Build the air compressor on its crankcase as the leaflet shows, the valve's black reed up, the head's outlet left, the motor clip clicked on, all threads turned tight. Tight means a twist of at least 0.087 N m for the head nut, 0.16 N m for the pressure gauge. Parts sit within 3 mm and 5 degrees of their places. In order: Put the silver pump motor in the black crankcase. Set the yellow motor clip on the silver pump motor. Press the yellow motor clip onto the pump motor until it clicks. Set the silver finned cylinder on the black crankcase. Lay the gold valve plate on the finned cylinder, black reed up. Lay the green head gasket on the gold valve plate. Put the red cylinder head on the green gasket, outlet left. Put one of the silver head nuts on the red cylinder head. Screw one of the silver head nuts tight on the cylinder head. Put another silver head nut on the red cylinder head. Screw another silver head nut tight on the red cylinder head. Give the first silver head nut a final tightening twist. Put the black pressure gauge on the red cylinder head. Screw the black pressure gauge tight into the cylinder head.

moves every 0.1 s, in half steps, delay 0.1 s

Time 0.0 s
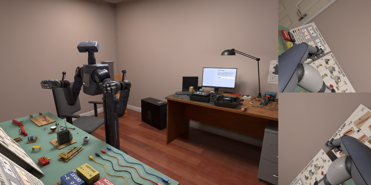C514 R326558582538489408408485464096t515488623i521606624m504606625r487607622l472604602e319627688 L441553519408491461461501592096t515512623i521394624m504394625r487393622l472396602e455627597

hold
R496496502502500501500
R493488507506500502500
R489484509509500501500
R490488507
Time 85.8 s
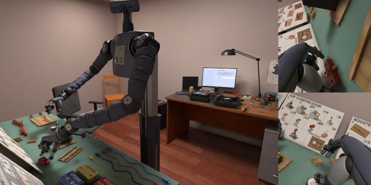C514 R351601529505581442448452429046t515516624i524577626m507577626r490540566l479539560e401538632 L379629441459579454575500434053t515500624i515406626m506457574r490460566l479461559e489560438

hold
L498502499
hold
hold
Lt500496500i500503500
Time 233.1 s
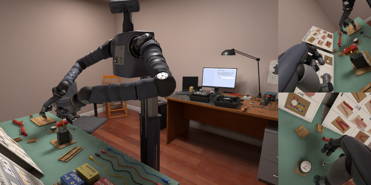C514 R347606528500600500413500451056t515511624i524582626m507582626r490540566l479539560e379525614 L411577445461589523577546455011t518472606i518434608m507457575r490460566l479461560e525533413

L524514456507490515500
L515510472506492509500
L506506487e511504505
hold
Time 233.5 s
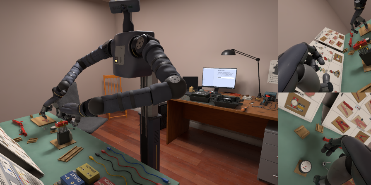C514 R347606528500600500413500451056t515511624i524582626m507582626r490540566l479539560e379525614 L416578434449582525574557464011t518472606i518434608m507457575r490460566l479461560e534537418

hold
hold
R502512497
R505526493
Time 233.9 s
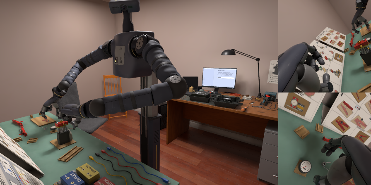C514 R347606528500600500413500451056t515511624i524582626m507582626r490540566l479539560e379526614 L417579434449582525574557465011t518472606i518434608m507457575r490460566l479461560e535537418

R507542490
R508554486
R506554487
R506544492
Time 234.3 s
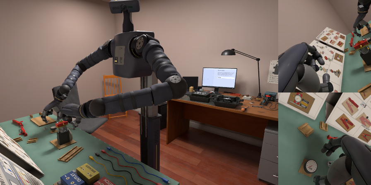C514 R348614526500600500413500451056t515511624i524582626m507582626r490540566l479539560e380531611 L417579434449582525574557465011t518472606i518434608m507457575r490460566l479461560e535537418

R503536495
R501532498
R500528500
R500524500
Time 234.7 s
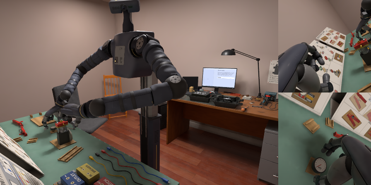C514 R349623524500600500413500451056t515511624i524582626m507582626r490540566l479539560e381536607 L417579434449582525574557464011t518472606i518434608m507457575r490460566l479461560e535537418

R500514500
hold
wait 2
Rt500506500i500495500m500495500
hold
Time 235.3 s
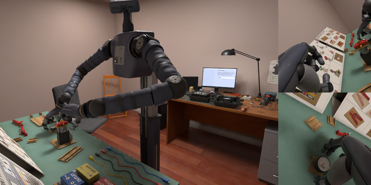C514 R349626524500600500413500451056t515511624i524582626m507582626r490540566l479539560e382537606 L417579434449582525574557465011t518472606i518434608m507457575r490460566l479461560e535537418

Rt500506500i500495500m500495500
Rt500504500i500494500m500494500
Rt500504500i500494500m500495500
Rt500504500i500494500m500494500
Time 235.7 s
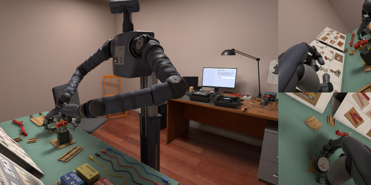C514 R349626524500600500413500451042t515518625i524575626m507575626r490540566l479539560e382537606 L417579434449582525574557465011t518472606i518434608m507457575r490460566l479461560e535537418

Rt500504500i500494500m500494500
Rt500505500i500493500m500494500
Rt500501500i500498500m500499500
Rt500507499i499497499m500497499r500500499l500500499
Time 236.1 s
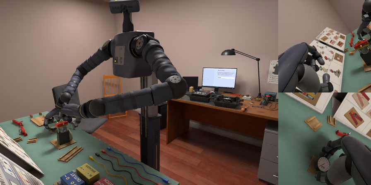C514 R349626524500600500413500451034t515520625i524568626m507570626r490540566l479539560e382537606 L417579434449582525574557465011t518472606i518434608m507457575r490460566l479461560e535537418

Rt501513497i499495498m499495497r500500497l500500498
Rt501517496i499493498m499493497l501500497
Rr500500497
Ri499492498m500492498r500500497l501501497
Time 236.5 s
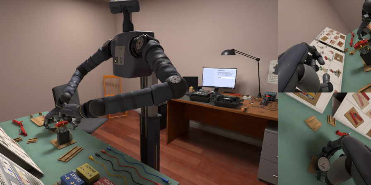C514 R349626525500600500413500451032t515522624i524568626m506570625r490540563l479539557e382537606 L417579434449582525574557465011t518472606i518434608m507457575r490460566l479461560e535537418

Rr500500497
Rr500500497l500500498
Rr500500497l500500498
R500494500
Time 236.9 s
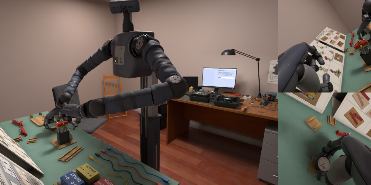C514 R349626525500600500413500451032t515522624i524568625m506570626r490540560l479540555e382537606 L417579434449582525574557465011t518472606i518434608m507457575r490460566l479461560e535537418

R500484500r500501498l500501498
R501472498500498500500
R504464498500492500500
R506462495500482500500r499501499l500501499e487470511
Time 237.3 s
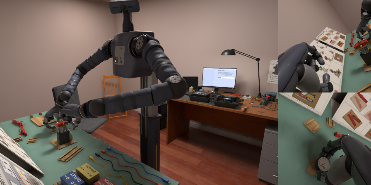C514 R349622524500600500414500449032t515522624i524568625m506570626r491540557l479540552e381536607 L417579434449582525574557465011t518472606i518434608m507457575r490460566l479461560e535537418

R511464488500468500500
R516462482501454498500
R522458476501442498500r500502499
R525454471500434500500
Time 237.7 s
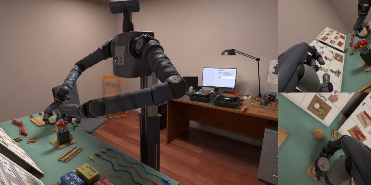C514 R352614521500600501431500428032t515522624i524568625m506570626r490541557l478541551e378529610 L417579434449582525574557465011t518472606i518434608m507457575r490460566l479461560e535537418

R532454466500432500500e470438484
R532458466498434499500
R529462466500438497500
R528466468501442498500
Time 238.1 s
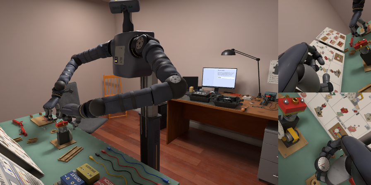C514 R358605515500600500468500405032t515522624i524568625m506570626r490543556l478541551e373517607 L417579434449582525574557465011t518472606i518434608m507457575r490460566l479461560e535537418

R525468469500446500500
R525472469500446500500e491492471
R530472465500442500500e498520479
R535470464501436498500
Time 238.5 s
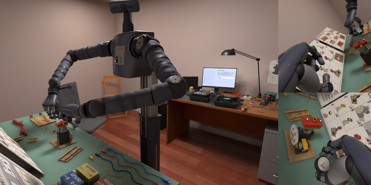C514 R363599508499600500508501400032t515522624i524568625m506570626r490543556l478541551e368508598 L417579434449582525574557465011t518472606i518434608m507457575r490460566l479461560e535537418

R538468461498432499500
R537472458498430499500
R537478458500430500500
R535480458500430500500
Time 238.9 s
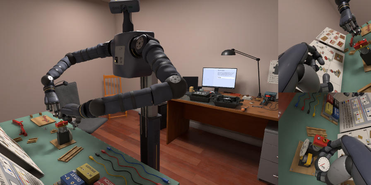C514 R372592499500600500560500420032t515522624i524568625m506570626r490543556l478541551e367513590 L417579434449582525574557464011t518472606i518434608m507457575r490460566l479461560e535537418

R534484463500430500500e499506416
R533486464500430500500e502500411
R530490465500432500500e508502410
R528494468500434500500e512502410
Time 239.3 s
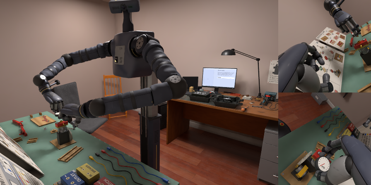C514 R379588491500600499592500461032t515522624i524568625m506570626r490543556l478541551e367515572 L417579434449582525574557465011t518472606i518434608m507457575r490460566l479461560e535537418

R524498473500438500500
R519502479502448501500
R513504485502460501500
R509502491500472500500
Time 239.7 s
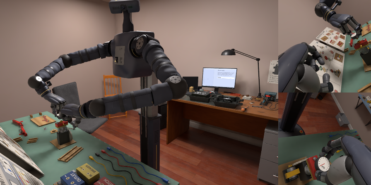C514 R384588485500600500600500503032t515522624i524568625m506570626r490543556l478541551e371516555 L417579434449582525574557465011t518472606i518434608m507457575r490460566l479461560e535537418

R505500496500484500500
hold
R500500500
hold
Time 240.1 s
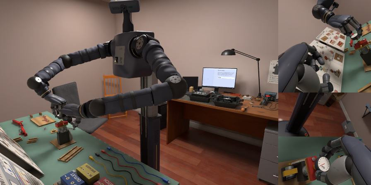C514 R385588484500600500599500513032t515522624i524568625m506570626r490543556l478541551e373516550 L417579434449582525574557465011t518472606i518434608m507457575r490460566l479461560e535537418

hold
R500502500
R500506500500498500500
R500510500
R502512501
R500512500
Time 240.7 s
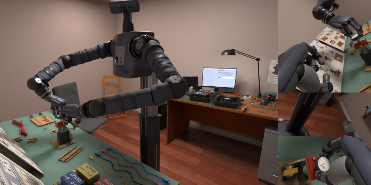C514 R385590484500600500599500514032t515522624i524568625m506570626r490543556l478541551e373517549 L417579434449582525574557465011t518472606i518434608m507457575r490460566l479461560e535537418

R499510502
R500500500
hold
hold
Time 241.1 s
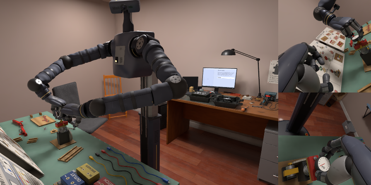C514 R385591484500600500599500514032t515522624i524568625m506569625r490543556l478541551e373518549 L417579434449582525574557464011t518472606i518434608m507457575r490460566l479461560e535537418

hold
R499500502
hold
hold
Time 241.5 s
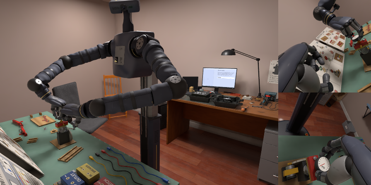C514 R385591484500600500599500514032t515522624i524568625m506569626r490543556l478541551e373518549 L417579434449582525574557465011t518472606i518434608m507457575r490460566l479461560e535537418

R500502500
R499504502
R497508500
R497510500
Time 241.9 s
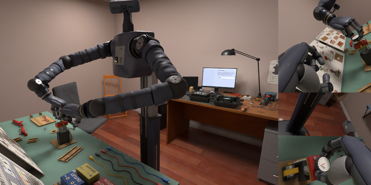C514 R385591484500600500599500514032t515522624i524568625m506569625r490543556l478541551e373518549 L417579434449582525574557465011t518472606i518434608m507457575r490460566l479461560e535537418

R500500500
hold
hold
hold
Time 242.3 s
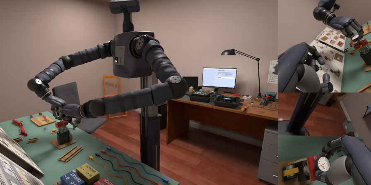C514 R385591484500600500599500514032t515522624i524568625m506569625r490543556l478541551e373518550 L417579434449582525574557465011t518472606i518434608m507457575r490460566l479461560e535537418

hold
hold
R498502499500508500500
R498506499500546500500t500515497i498492498
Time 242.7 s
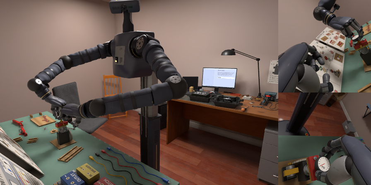C514 R385591484500600500599500513032t515522624i524568625m506569625r490543556l478541551e373518549 L417579434449582525574557465011t518472606i518434608m507457575r490460566l479461560e535537418

R498510499499584502500e478506580
R499508502499604502500e475496597
R498504499498606499500e480490594
R498504499498596499500
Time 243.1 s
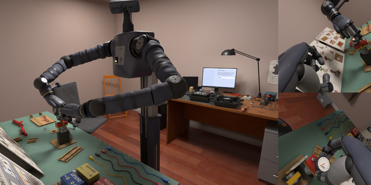C514 R385592484499600500589501454032t515522624i524568625m506569625r490543556l478541551e369518563 L417579434449582525574557464011t518472606i518434608m507457575r490460566l479461560e535537418

R497504498500586500500e487466552
R497504498500578500500
R496504499499566502500
R497504500499554502500
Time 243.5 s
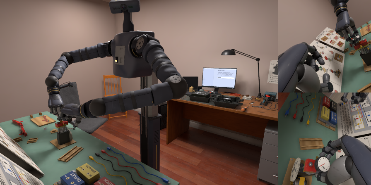C514 R385592484499600501546501411032t515521624i524568625m506569625r490543556l478541551e366512575 L417579434449582525574557465011t518472606i518434608m507457575r490460566l479461560e535537418

R497504500500550500500e497484508
R500504500501550498500e504528525
R500504500500560500500e515576540
R497504500500570500500e527602541
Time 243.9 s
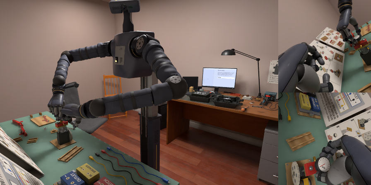C514 R385592484500600501509501400032t513521624i524567625m506569625r490543556l478541551e366510578 L417579434449582525574557465011t518472606i518434608m507457575r490460566l479461560e535537418

R496504502500578500500e536608525
R496504502500590503500
R494504501500604503500
R496504502502610501500t503514497m501493498
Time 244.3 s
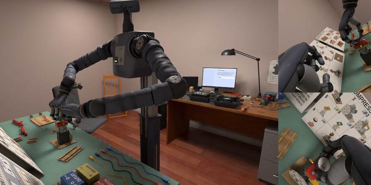C514 R385592484500600500451500413032t513522624i524568625m506569625r490543556l478541551e372530583 L417579434449582525574557465011t518472606i518434608m507457575r490460566l479461560e535537418

R496504502502600501500t502510498i499495499m501495498e534554435
R497504500502564501500t500503500i500498500m500498500
R499502502502528501500t499499500i500501500m499501500
R499502502502510501500t500498500i500503500m499503500
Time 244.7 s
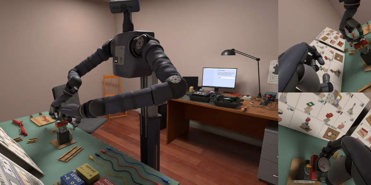C514 R384592483500600500412500453033t513520624i524568625m507569625r490543556l478541551e379541572 L417579434449582525574557465011t518472606i518434608m507457575r490460566l479461560e535537418

R499502502502496501500t500498500i500504500m500504500
R500502500500454500500t501497500i500505500m500505500
R501500498500412500500t501495500i500507500m500506500r500498503l501498503e469454561
R500500503500392500500t501498500m500504500r500498506l500498505
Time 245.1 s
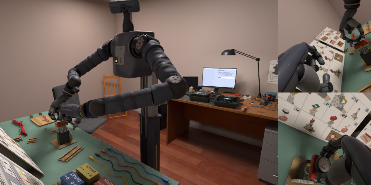C514 R384593483500600500417500445040t513518625i524572626m506574625r490543556l478541551e378540574 L417579434449582525574557465011t518472606i518434608m507457575r490460566l479461560e535537418

R502498504500390500500r500499504
R503498502498404499500t501501500r500500502e467424523
R500498500498418499500r500500502l501500502
R498498499498426499500
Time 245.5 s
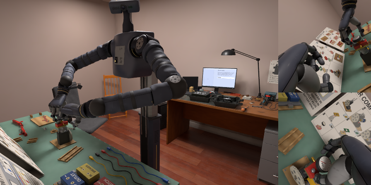C514 R385593484499600501485501401047t514516624i524577626m506578625r490541561l478539556e371526583 L417579434449582525574557464011t518472606i518434608m507457575r490460566l479461560e535537418

R500498500498432499500r500500502
R499498502498436499500r500500502l500500502
R499498502500438500500r500500502
R499500502500434500500r500500502l500500502e506524477
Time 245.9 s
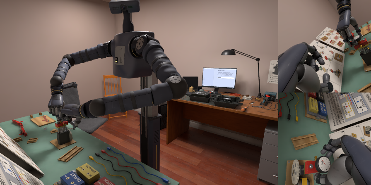C514 R385593484499600500534501406047t515516624i524578626m506578625r490541564l479539558e367516580 L417579434449582525574557465011t518472606i518434608m507457575r490460566l479461560e535537418

R500500500500424500500e517556473
R502500501500414497500r500499501e521560456
R500500503501404498500
R499500502500394500500t500504500i500496500m500496500
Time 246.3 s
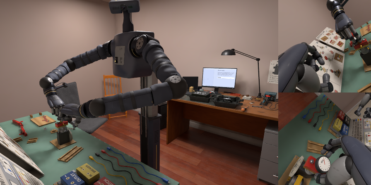C514 R385593484500600500580500440047t515516624i524578626m506578625r490540566l479539560e370524574 L417579434449582525574557464011t518472606i518434608m507457575r490460566l479461560e535537418

R498498499499390502500t500505500i500495500m500495500
R500500500500394500500t500505500i500494500m500495500
R500500500502430501500t500505500i500494500m500495500
Rt500499500i500494500m500495500
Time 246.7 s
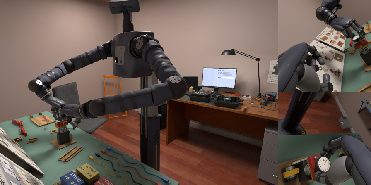C514 R385593484501600499599499512038t515519625i524572626m506572625r490540566l479539560e374526554 L417579434449582525574557465011t518472606i518434608m507457575r490460566l479461560e535537418

R499500502500500503500i500494500m500495500e497490498
R499500502500514503500t499500500i500499500m500495500
R499500502502548501500t500503500i500498500m500499500
R498500499502584501500t501508499i499496499m500498499r500500499l500500499
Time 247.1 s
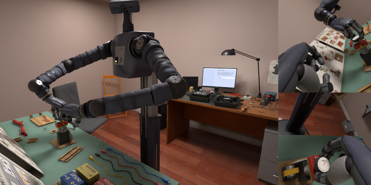C514 R385592484500600499599500513036t515517625i524568626m506568626r490540566l479539560e375524551 L417579434449582525574557465011t518472606i518434608m507457575r490460566l479461560e535537418

R497502500500602500500t502514498i499494499m500496498r500500497l500500497e479506598
R499500502499606502500t502515497i499492498m500494497l501500497
R499500502499600502500r500500497
R500500500498590499500m500493498r500500497l501501497
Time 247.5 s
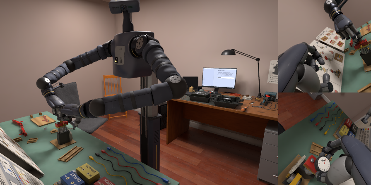C514 R385593484499600501580501440033t514520624i524568626m506569625r490540563l479539557e371526569 L417579434449582525574557465011t518472606i518434608m507457575r490460566l479461560e535537418

R500500500498584499500t504512498
R500500500500580500500t504513498r500500497l500500498
R502500501500576500500r500500497l500500498e509518536
R502500501499576502500e528560537
